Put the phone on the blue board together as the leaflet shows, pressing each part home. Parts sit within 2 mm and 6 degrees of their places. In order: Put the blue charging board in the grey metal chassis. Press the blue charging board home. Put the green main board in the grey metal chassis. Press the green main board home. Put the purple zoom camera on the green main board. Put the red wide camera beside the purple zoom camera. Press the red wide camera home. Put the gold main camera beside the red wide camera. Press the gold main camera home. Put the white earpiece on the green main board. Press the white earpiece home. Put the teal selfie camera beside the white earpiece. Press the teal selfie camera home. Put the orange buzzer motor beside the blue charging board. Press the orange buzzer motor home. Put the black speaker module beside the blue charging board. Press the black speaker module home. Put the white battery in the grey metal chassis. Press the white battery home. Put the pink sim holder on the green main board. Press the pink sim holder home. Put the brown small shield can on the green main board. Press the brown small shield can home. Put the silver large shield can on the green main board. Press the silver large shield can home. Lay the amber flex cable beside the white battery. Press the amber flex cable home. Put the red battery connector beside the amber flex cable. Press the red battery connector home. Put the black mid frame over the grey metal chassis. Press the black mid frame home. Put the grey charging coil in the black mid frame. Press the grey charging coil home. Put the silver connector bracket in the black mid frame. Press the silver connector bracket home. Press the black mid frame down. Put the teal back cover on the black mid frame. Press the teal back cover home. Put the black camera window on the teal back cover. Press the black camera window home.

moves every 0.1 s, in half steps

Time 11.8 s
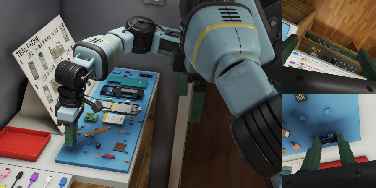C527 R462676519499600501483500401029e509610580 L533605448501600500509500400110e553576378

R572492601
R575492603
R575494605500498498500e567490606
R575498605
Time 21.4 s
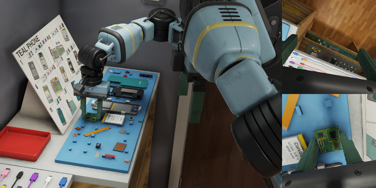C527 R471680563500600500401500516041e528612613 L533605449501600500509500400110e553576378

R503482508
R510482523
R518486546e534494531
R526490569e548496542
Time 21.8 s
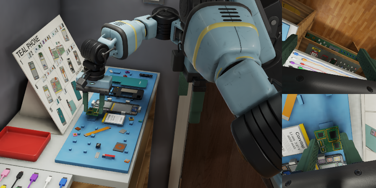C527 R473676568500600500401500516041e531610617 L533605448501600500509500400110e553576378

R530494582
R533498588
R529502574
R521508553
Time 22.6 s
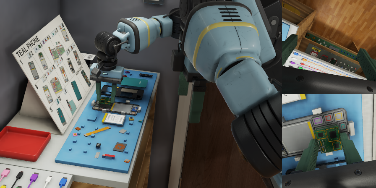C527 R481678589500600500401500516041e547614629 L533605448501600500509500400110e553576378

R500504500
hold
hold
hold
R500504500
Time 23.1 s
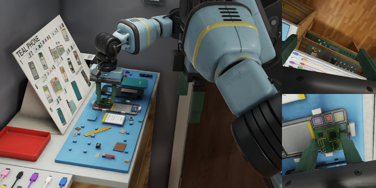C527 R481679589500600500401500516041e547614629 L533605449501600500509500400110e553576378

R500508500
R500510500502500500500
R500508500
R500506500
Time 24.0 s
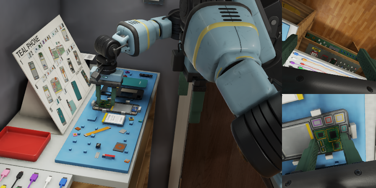C527 R481681589500600501401500516041e546615628 L533605449501600500509500400110e553576378

hold
R500498500
R500492500
R500488500
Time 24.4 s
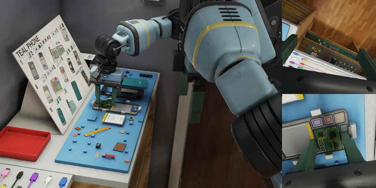C527 R481680589500600501401500516045e546614628 L533605449501600500509500400110e553576378

R500492500498502498500
hold
hold
hold
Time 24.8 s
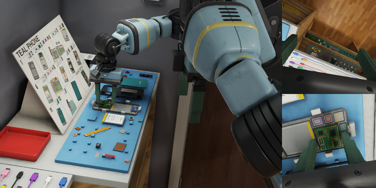C527 R481679589501600500401501517045e547614629 L533605449501600500509500400110e553576378

R500500500500500500469
R500502500
hold
hold
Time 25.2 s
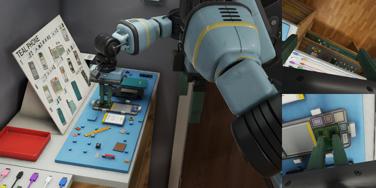C527 R481679589501600500401501517014e546614629 L533605449501600500509500400110e553576378

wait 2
R500502500
R500506500
R500514500
R500520500
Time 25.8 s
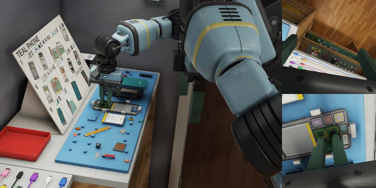C527 R481680589500600500401500517014e546615629 L534605448501600500509500400110e553576378

R500528500
R500538500
R500542500
hold
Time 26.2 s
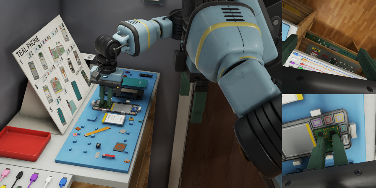C527 R481681589500600500401500517014e546615628 L534605448500600500509500400110e553576378

hold
R500520500
R500502500e500492500 Le502500500
R500492500
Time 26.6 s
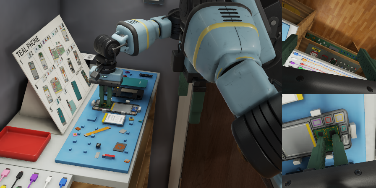C527 R481680589501600501401501516014e546614628 L533605449501600500510500400110e553576378

R501484504500500500509
R506478523500496500500
R510476549500492502500
R518480580500488502500
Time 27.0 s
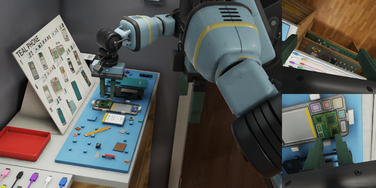C527 R483676596500600501401500512023e550614630 L533605448501600500509500400110e553576378

R524486603500484500500
R526490617500480500500
R527492623500480500500
R528498625502480500500
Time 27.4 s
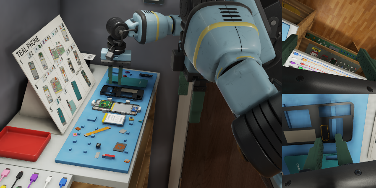C527 R489674622500600500400500499023e563618636 L533605449501600500509500400110e553576378

R528500625502480500500
R530502625502480500500
R527504623500480500500
R526508617500480500500
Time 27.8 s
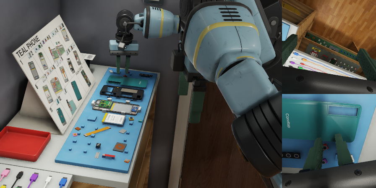C527 R496674648500600500401500484023e571620638 L534605449501600500509500400110e553576378

R525510607502482500500
R519516584502486500500
R512520557502490500500
R505514528
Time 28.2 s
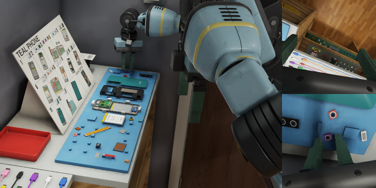C527 R500678665501600500403501475023e572621638 L533605449501600500509500400110e553576378

R499506508
hold
hold
R502506498
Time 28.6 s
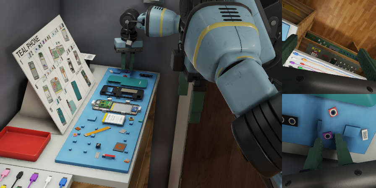C527 R500678665501600501403501475023e572621638 L533605449501600500509500400110e553576378

R502512498
R502514500
R500512500
R500508500
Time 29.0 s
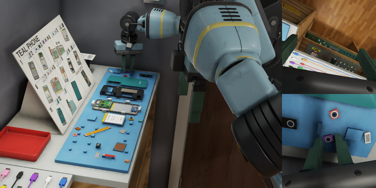C527 R500681665501600501403501475023e572621638 L533605449501600500509500400110e553576378

R500504500
hold
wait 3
R500500500500500500490
hold
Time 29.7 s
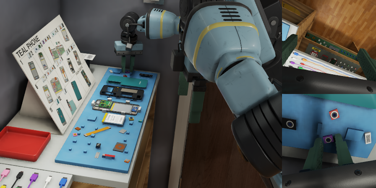C527 R500681665501600501403501475018e572621638 L533605449501600500509500400110e553576378

hold
hold
R500494500
R500480500
R498472488
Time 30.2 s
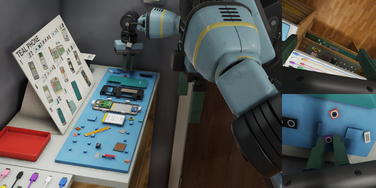C527 R500679665501600501403501475016e572621638 L533605449501600500509500400110e553576378

R494476466500504500500
R487482439500508500500
R483488414500512500500
R480490394498516500500
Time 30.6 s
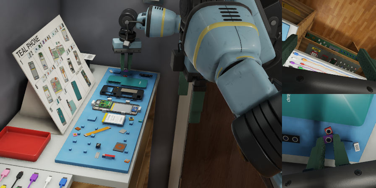C527 R497675653501600501402501480016e573621638 L533605449501600500509500400110e553576378

R478492384498518500500
R478494382498516500500
R480496382500516500500
R480498382500518498500
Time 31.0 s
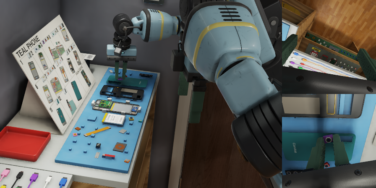C527 R492674628500600501400500492016e569620638 L533605449501600500509500400110e553576378

R477498380498518498500
R478500382498518500500e446484483 Le500500500
R478502382500518500500e441480478
R478502386500516500500
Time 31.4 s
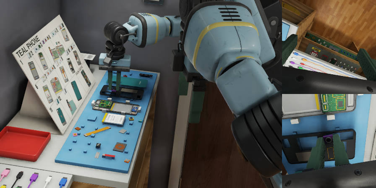C527 R487673602501600501400501506016e557617634 L533605449501600500509500400110e553575378

R480506394498516500500
R483508412498514500500
R489512435500510500500
R493514459
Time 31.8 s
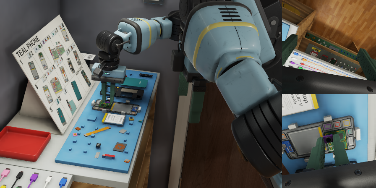C527 R483675583501600501401501515016e545616628 L533605448501600500509500400110e553575378

R495512483498502500500
R498508498
R500506502
hold
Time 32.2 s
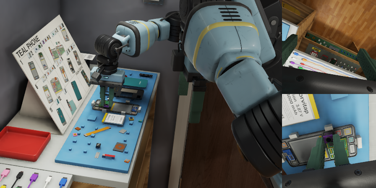C527 R483677580501600500401501516016e543617627 L533605449501600500509500400110e553575378

R500502500
hold
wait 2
R500504500
R502508500
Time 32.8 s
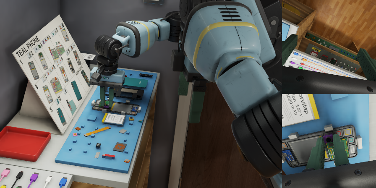C527 R483678580501600500401501516016e543617627 L533605449501600500509500400110e553575378

R502510500
R500510500
R500508500
R500508500
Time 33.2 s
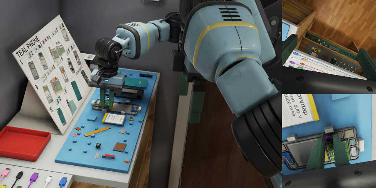C527 R483680580501600500401501516016e543617627 L533605449501600500509500400110e553575378

R500508500
R500510500
hold
hold
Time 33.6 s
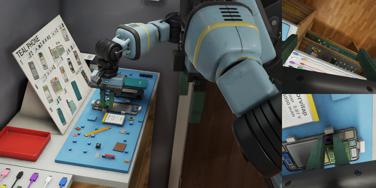C527 R483681580501600500401501516016e543618627 L534605448501600500509500400110e553575378

hold
R500504502
R500500502
hold
R500500500500500500504
hold
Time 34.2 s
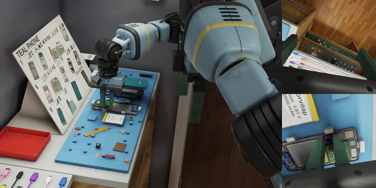C527 R483681581501600500401501516020e544618627 L533605449501600500509500400110e553576378

hold
R500492500e500490500
R501484504
R504478524500494500500
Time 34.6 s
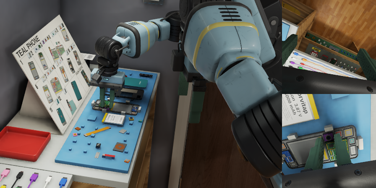C527 R483678581501600500401501516020e544616627 L533605448501600500509500400110e553575378

R508478547500490500500
R513480577500484500500
R519486600500478500500
R522490614500476500500
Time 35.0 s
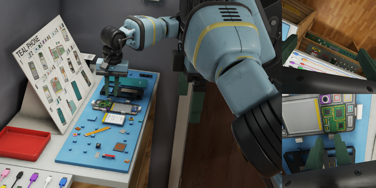C527 R487675599501600500400501502020e554617632 L533605449501600500509500400110e553575378

R521494620500476500500
R521496622502474500500
R523498622502474500500
R523500622500474500500
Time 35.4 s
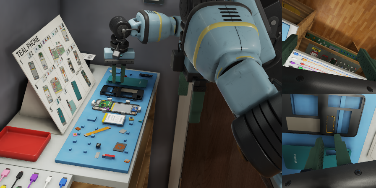C527 R492674625501600500401501484020e566620637 L533605449501600500509500400110e553575378

R521504622500474500500
R520508614502476502500
R518510602502478500500
R514516581502482500500
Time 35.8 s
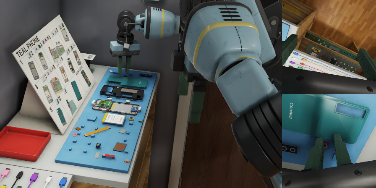C527 R496675649501600500406501467020e572621638 L534605449501600500509500400110e553575378

R510520557500486500500
R505514530
hold
hold
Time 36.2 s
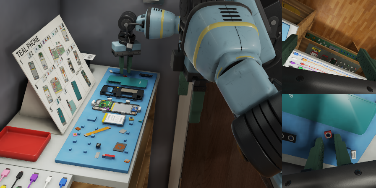C527 R497678655501600500407501463020e573621638 L533605449501600500509500400110e553575378

hold
R500500500
R500502500
R500506500
R502512500
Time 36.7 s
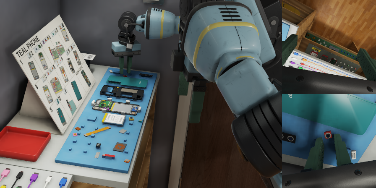C527 R497678655501600500407501463020e573621638 L533605449501600500509500400110e553575378

R500514500
R500512500
R500508498
R500506500
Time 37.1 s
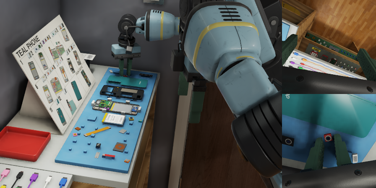C527 R497681654501600500407501463020e573621638 L533605449501600500509500400110e553575378

hold
R500500500
hold
hold
R500500500500500500489
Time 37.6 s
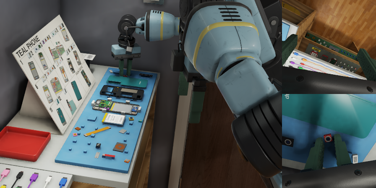C527 R497681654501600500407501463020e573621638 L533605449501600500509500400110e553575378

hold
hold
hold
R500498500
R500488500
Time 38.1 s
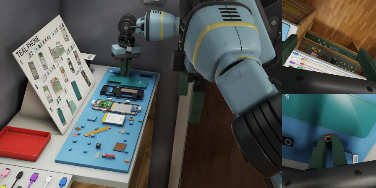C527 R498681654501600500407501463012e573621638 L533605449501600500509500400110e553575378

R499476496500498500500
R494472477500490500500
R488476451500482500500
R478484423500470500500
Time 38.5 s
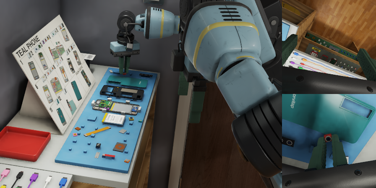C527 R496676647501600500411501454012e572621638 L533605449501600500509500400110e553575378

R472490399500460500500
R470492385500454500500
R469494381500452500500
R467496378500452500500
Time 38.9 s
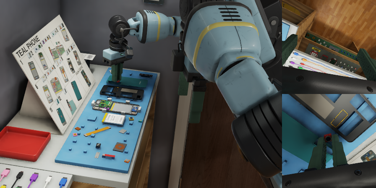C527 R489674623500600501432501427012e566620637 L533605449501600500509500400110e553575378

R467498378500452500500e442492484
R467498378500450500500e437488476
R467498380498452500500
R470504387498454500500
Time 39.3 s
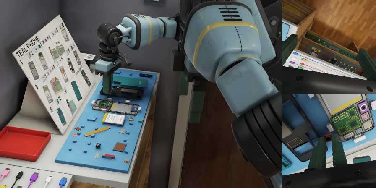C527 R481674597500600501462501407012e552618632 L533605449501600500509500400110e553575378

R472506397500458500500
R478510421500468500500
R484514444500478500500
R493514473498488500500
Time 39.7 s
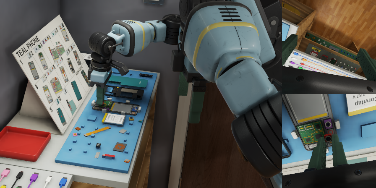C527 R477676581500600501484501401012e541619625 L533605448501600500509500400110e553575378

R499512492
R500508502
hold
R500502500
hold
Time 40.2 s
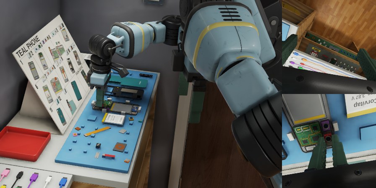C527 R477678581500600500484500401012e540620625 L533605449501600500509500400110e553575378

hold
hold
R498504500
R498508500500500498500
R500512500
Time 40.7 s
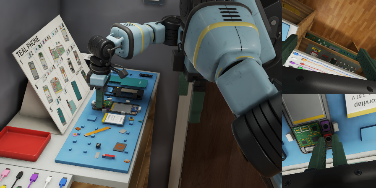C527 R477679581500600500484500401012e540620625 L533605449501600500509500400110e553575378

R502510500
R500508500
R500506500
hold
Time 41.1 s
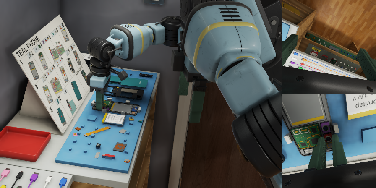C527 R477680581500600500484500401012e540620625 L534605449501600500509500400110e553575378

hold
hold
R500500500500500500504
hold
hold
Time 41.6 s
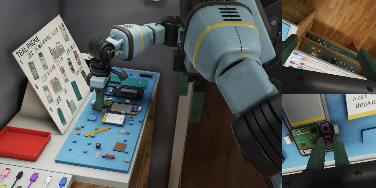C527 R477681581501600500484500401016e540620625 L533605449501600500509500400110e553575378

R500494500
R500488500
R504488499
R508494499500500502484
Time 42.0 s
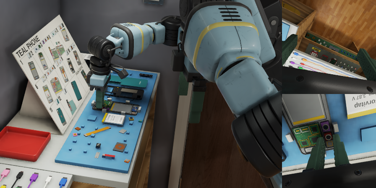C527 R477679581501600500484500401016e540620625 L533605449501600500509500400110e553575378

R506500499
R502502500
R502508500
R500512500
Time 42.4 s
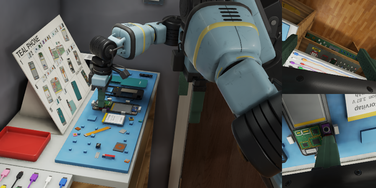C527 R478679581500600501484500401000e541620625 L533605449501600500509500400110e553575378

R500512500
R500510500
hold
hold
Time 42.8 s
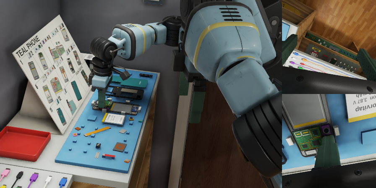C527 R478680581499600501484500401000e541620625 L534605448501600500509500400110e553575378

R500498500e498492498
R502486500500502498517
R509480494500514500500
R522482486500528500500
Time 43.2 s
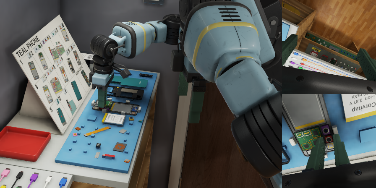C527 R479677580500600501477501403017e541619625 L533605449501600500509500400110e553576378

R535486480500544500500
R544490474500558500500
R550494471500566500500
R553496466500568500500
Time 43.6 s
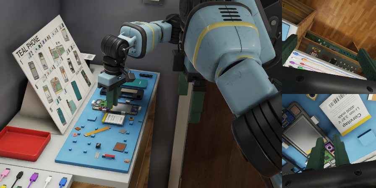C527 R489675574500600501438501421017e544619627 L533605449501600500509500400110e553575378

R555498466500570500500e509494505
R555500468500570498500
R551502469498568498500
R546506472500562500500
